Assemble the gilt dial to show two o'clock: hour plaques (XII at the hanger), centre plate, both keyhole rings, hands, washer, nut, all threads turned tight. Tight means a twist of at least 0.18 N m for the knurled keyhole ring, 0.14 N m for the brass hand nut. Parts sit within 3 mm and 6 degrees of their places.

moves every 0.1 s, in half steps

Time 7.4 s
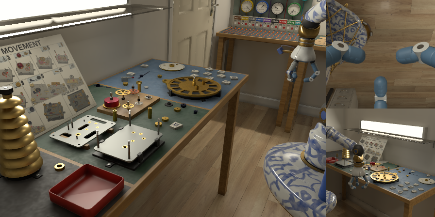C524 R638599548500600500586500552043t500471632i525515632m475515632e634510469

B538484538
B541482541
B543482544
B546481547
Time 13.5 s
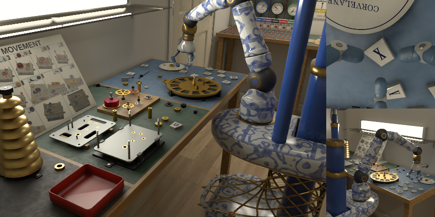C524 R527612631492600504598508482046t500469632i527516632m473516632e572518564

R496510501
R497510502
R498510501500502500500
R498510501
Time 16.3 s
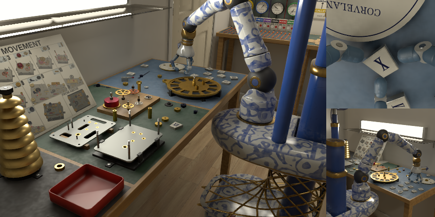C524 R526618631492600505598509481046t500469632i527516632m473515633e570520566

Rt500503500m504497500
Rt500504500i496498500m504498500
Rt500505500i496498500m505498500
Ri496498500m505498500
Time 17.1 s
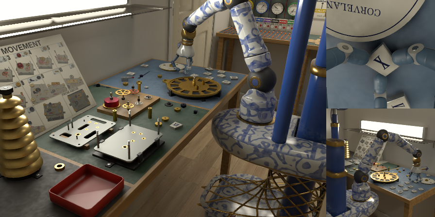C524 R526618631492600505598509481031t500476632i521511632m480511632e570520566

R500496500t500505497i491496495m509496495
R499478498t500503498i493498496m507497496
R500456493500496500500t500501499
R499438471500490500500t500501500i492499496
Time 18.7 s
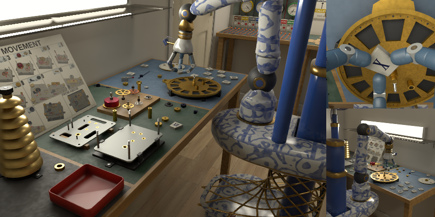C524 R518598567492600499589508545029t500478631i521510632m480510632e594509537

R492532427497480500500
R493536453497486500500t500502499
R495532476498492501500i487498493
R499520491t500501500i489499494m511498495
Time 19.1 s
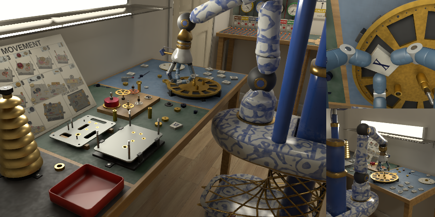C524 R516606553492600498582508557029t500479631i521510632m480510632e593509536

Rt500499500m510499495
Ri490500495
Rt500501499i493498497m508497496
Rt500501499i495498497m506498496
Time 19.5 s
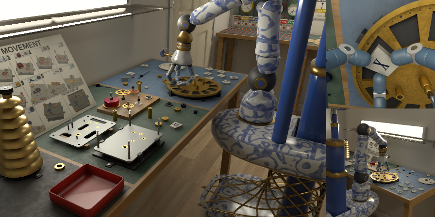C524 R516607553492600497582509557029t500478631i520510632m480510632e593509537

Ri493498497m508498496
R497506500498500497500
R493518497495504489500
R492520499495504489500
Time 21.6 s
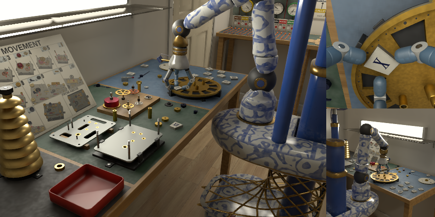C524 R515612553498600495583505555042t500471632i525514632m475514632e586510539

Rt500499501
R500498500
R500496500
R500486500
R501468502
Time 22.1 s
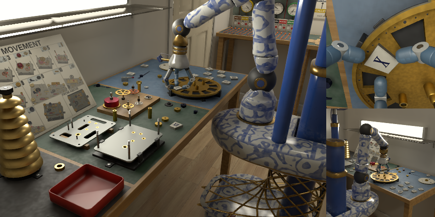C524 R515610553498600495583505555043t500470633i525514632m474515633e586510539

R495452514500504500500
R488442531502512499500
R477448554503520498500
R468466572505526496500
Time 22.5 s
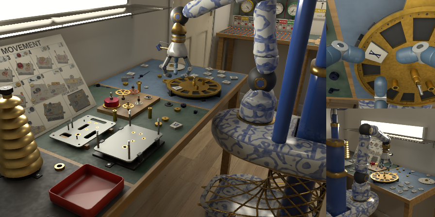C524 R512599560498600496588504548043t500470633i525514632m474515633e587510539

R466484576505528496500
R470498568503526498500
R477508554504520499500
R484514539504514499500
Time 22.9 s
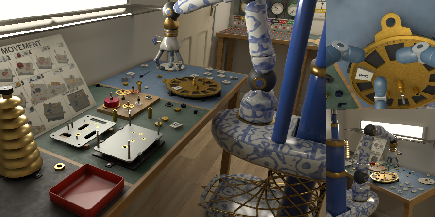C524 R506598575500600499595501530043t500470633i525514632m474515633e578512545

R491512521503508500500
hold
hold
hold
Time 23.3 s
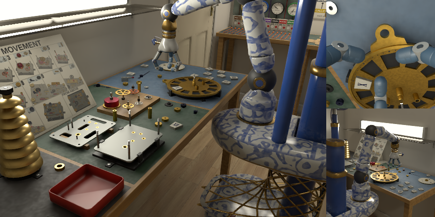C524 R505599577500600500596500527043t500470633i525514632m474515633e576512546

hold
hold
B502497500
B505494500
B505494500
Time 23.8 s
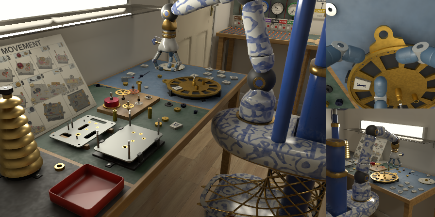C524 R505599578500600500596500527043t500470633i525514632m474515633e576512547

hold
hold
hold
hold
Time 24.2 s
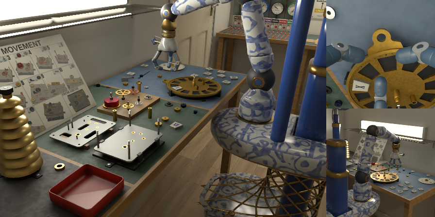C524 R504599580500600500596500527043t500470633i525514632m474515633e576512548

R496500518501502504500
R490500541503506508500
R486506562504508512500
R480512578506510515500
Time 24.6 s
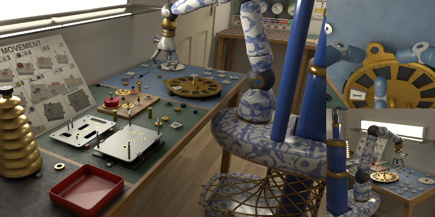C524 R502600588494600502597505523043t500470633i525514632m474515633e574513550

R475518592506512518500
R471522600506512518500
R468524602507512520500
R466526601505512521500
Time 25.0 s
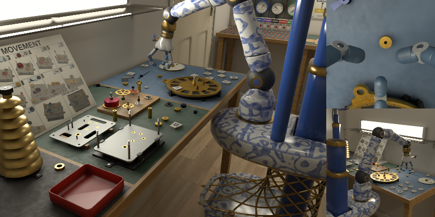C524 R496605609482598506597517515043t500470633i525514632m474515633e568517558

R466522596505512521500
R465520592504512519500
R466516583503510518500
R464512577504510516500
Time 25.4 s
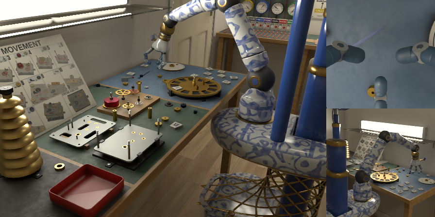C524 R488609630470595510595530507043t500470633i525514632m474515633e562523569

R462510577503510515500
R457510578502510516500
R458510572501510514500
R460508564501510512500
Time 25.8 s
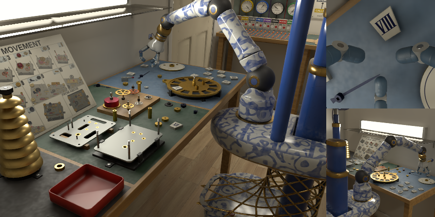C524 R479612646461591514592539500043t500470633i525514632m474515633e556532580

R467508551501508509500
R476506532501506509500
R488504514
R496502505
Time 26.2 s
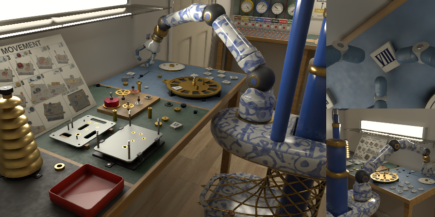C524 R474613654457589516590544496043t500470633i525514632m474515633e553539585

R498498501
hold
hold
hold
R500502500496502491500
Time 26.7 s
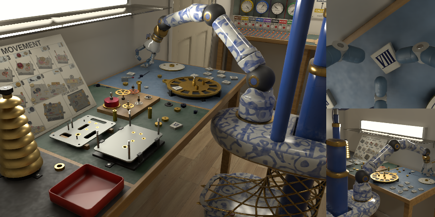C524 R474613655458589516590543496043t500470633i525514632m474515633e553539585

R498506501492502479500
R497510500491502474500
R498510501493502473500
R498510501494502475500
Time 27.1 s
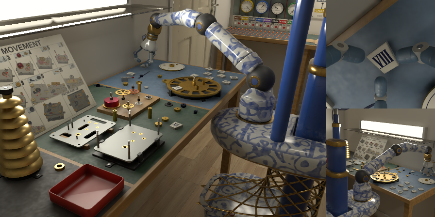C524 R474615655476596511597525492043t500470633i525514632m474515633e545549587

R498512501492502476500
R499512498495500486500
R499516498
R502508499
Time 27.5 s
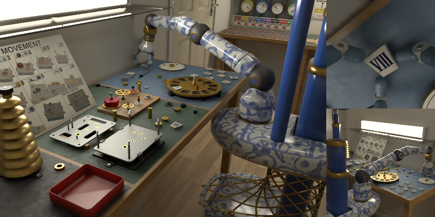C524 R474618654484598508598516491043t500470633i525514632m474515633e540560591

hold
hold
hold
Rt500504500i498499501m503498500
Rt500506500i496498501m505497500
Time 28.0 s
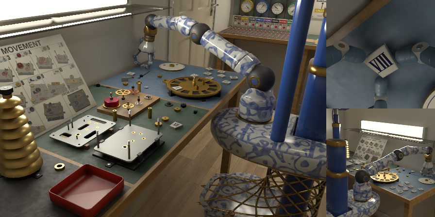C524 R474618654484598508598517491040t500473633i524514633m476514633e540560591

Ri496498500
Rt500504500i495497500m505497500
Rt500503500i495497500m505497500
Rt500498499i499499499m501499499
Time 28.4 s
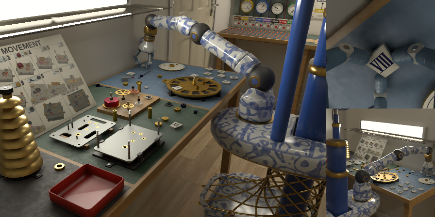C524 R474618654484598508598517491032t500476633i521512634m479512634e540560591

Rt500502497i495497496m505497496
Rt500505496i491496493m509495493
Rt500506497i490496494m510495494
R508494497500492503500t500503499i493498497m508497496
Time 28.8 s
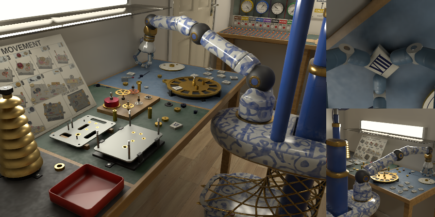C524 R474618654484598508598517492029t500477631i520510632m480510632e540560591

R517490490503484508500
R529490479505472514500i492498497
R537492466506462515500t500503498i491497496m509497496
R544488456508460511500t500504498i490497495m510496495e567414474
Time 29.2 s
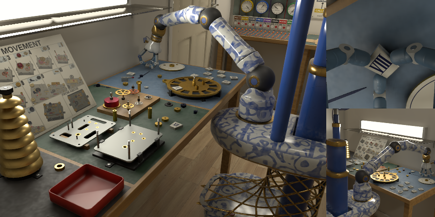C524 R481616649473596507595526516029t500477631i521510632m480510632e549542586

R546486445507460507500t500505497i489496494m511496494e563426472
R545480433507460503500i489497494
R544472424508462497500
R542470425505468494500
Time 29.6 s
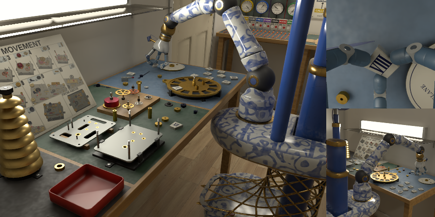C524 R490611633469595505586525545029t500478631i521510632m480511632e562527577

R539468425503470490500
R540466419503472490500i488497494
R542466411502472489500
R545466406501470487500
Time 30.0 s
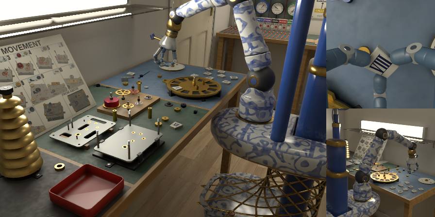C524 R499604615475597502575518564029t500478631i521510632m480511632e572517564

R546468403501470487500i488498494
R546470400501472487500m512496494
R545472398499472488500
R547476397499472488500t500504498
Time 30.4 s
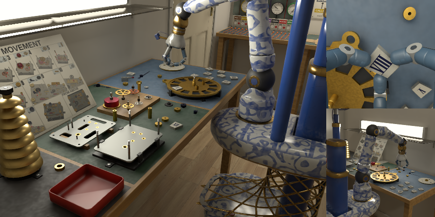C524 R510597592482598499560512579029t500478631i520510632m480511632e583511550

R548480399497470490500
R546484400497468490500
R546490400496466491500
R546500400494466492500
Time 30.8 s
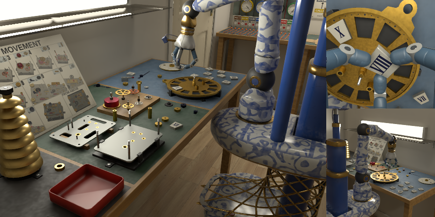C524 R520595570488599495538509592029t500478631i520510632m480511632e595509538

R546508403494464492500
R545520406494460495500i487499494
R543530412492460499500m512496493
R536536430492464499500
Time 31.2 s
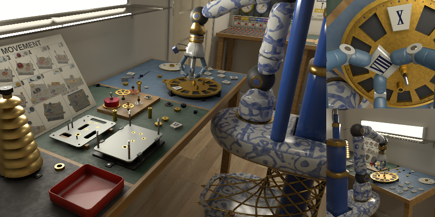C524 R530600550493599489510512599029t500478631i520510632m480511632e605510530

R527538446492468499500
R516532464493474500500
R510524480496482501500
R506512491496490501500t500502499i489499495m511496494
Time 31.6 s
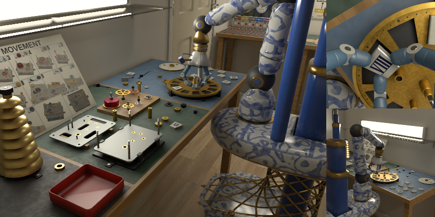C524 R534607543495599484493516599029t500478631i520510632m480511632e607510530

R502504496t500501500i491500496m510497495
R500500500500500500500
hold
R500500500t500501499
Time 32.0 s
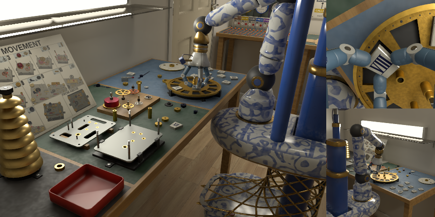C524 R534607543495599484492516598029t500478632i520511632m480511632e607510530

R499508498503498490500
R500514497504498482500m510497494
R500514497
R500510500500498497500
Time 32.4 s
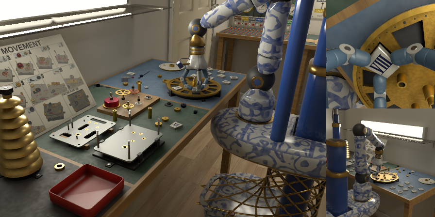C524 R534610542503599485492515599029t500478631i520511632m480511632e602509533

R500510500
R500508500
R500504500i490500496
hold
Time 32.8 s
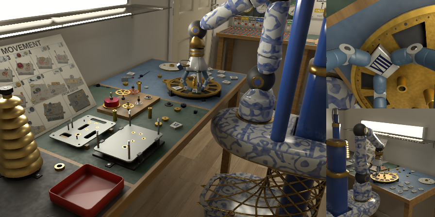C524 R534611542503599485491515598029t500478631i520511632m480510632e601509533

hold
Rm511498495
Ri490499495m512498494
R502500499i489498494
R502500499500498500500t500502499
R503498500m513498493
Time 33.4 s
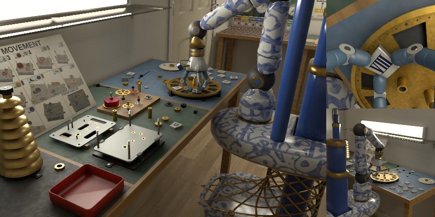C524 R534611542503599486490515598029t500478631i520511632m480510632e601509533

hold
R500500500
hold
Rt500501499i491498496m509498495
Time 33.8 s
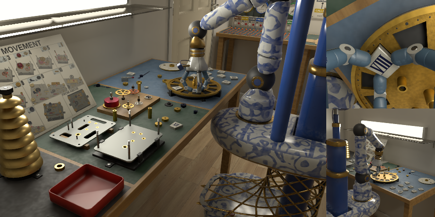C524 R534611542503599486490515598029t500478631i520511632m480511632e601509533

Rt500501500i497499499m503499499
Rt500499500i501500500m499500500
Rt500498500i501501500m499501500
Rt500498500i502502500m498501500
Rt500497500i502502500m498502500
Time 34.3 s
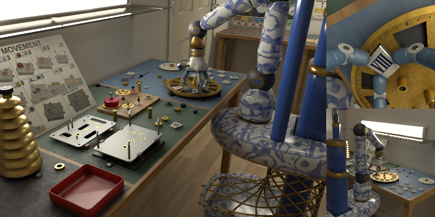C524 R534611542503599486490515598032t500476631i522512632m478511632e601509533

Rt500497500i503502500m497502500
Rt500497501m498502500
hold
hold
R500498500t500499500
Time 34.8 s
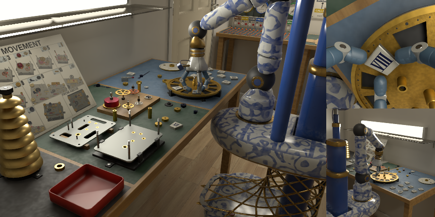C524 R534611542503599486490515598039t500473632i524514633m476514633e601509533

Rt500499500
R500494500500498500500
R497484492500492500500
R494476482500482503500
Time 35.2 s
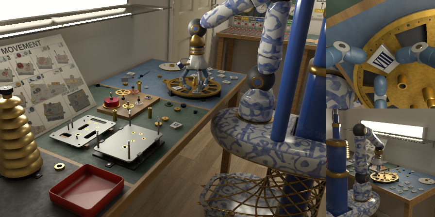C524 R534609541504599486486515598040t500472632i524514633m476514633e602509533

R488480462500462507500
R482488444503444510500
R477492433503432510500
R474496430503428510500
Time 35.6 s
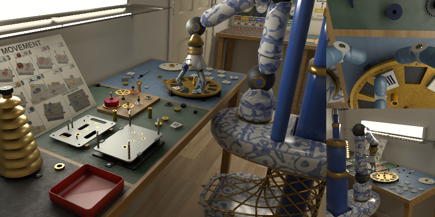C524 R530606528502599489444510582040t500472632i524514633m476514633e602509533

R472498427503426510500
R475498427503428510500
R476498429503428510500
R473498425503426510500
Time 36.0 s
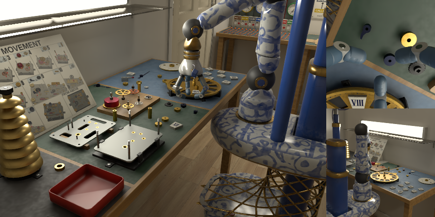C524 R524606512500600493408503539040t500472632i524514633m476514633e596509534

R473500425503426508500
R475502427503426508500
R475504427505426506500
R476506429505426506500
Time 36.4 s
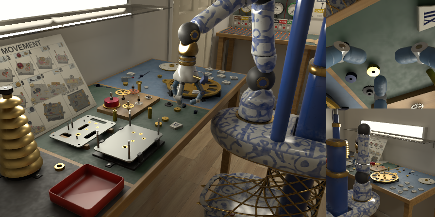C524 R518606498498600496401498489040t500472632i524514633m476514633e585510535

R475508427505426506500
R477510430506430505500
R478514439506440505500
R481516450504448505500
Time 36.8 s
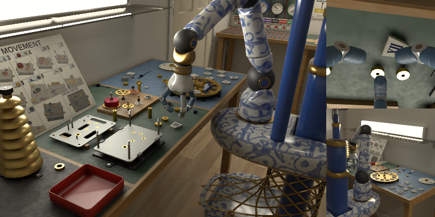C524 R512609482496600500424497436040t500472632i524514633m476514633e571513533

R487520465502464503500
R492522479501478502500
R497512490
hold
